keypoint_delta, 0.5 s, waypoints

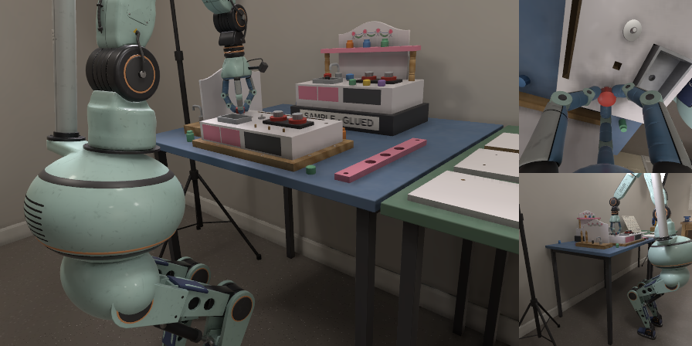R -71 202 1200, 3 100 -1, -84 2 -55, 20, tips 0 -16 146, 17 9 145, -15 10 145. Base. Camera 1060, -2 32 95, 100 7 0

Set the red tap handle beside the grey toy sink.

R503500500485501463506500527t500517491i477489487m521487486
